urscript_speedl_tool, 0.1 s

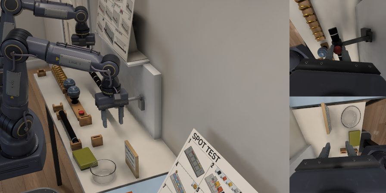R -128 774 1249, -1 100 0, -92 -1 -39, 50. L -310 774 1863, 0 100 1, 100 -1 3, 24. Base. Camera 954, -1 47 88, 100 2 0

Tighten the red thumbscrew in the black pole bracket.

speedl(in_tool([0.000, 0.000, 0.000, 0.00, 0.00, 0.00]), a=5) # right
rq_move(138) # right
speedl(in_tool([0.000, 0.000, 0.000, 0.01, 0.02, 1.38]), a=5) # left
rq_move(173) # left
set_base([0.000, 0.000, 0.00])
